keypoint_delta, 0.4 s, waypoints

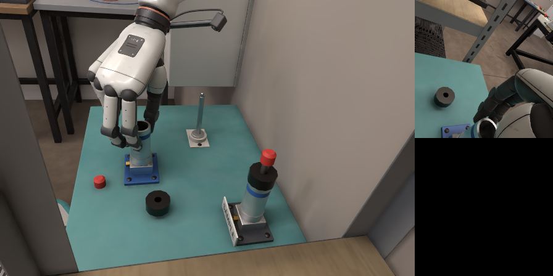R -93 352 454, 2 100 0, -43 0 -90, 32, tips 21 39 177, 33 92 178, 9 92 177, -15 61 80, -31 59 73. Camera 450, 7 61 79, 99 -11 0

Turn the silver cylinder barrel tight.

R501501499510499468485499537t502506499i500497499m500499500r500499502l501500502
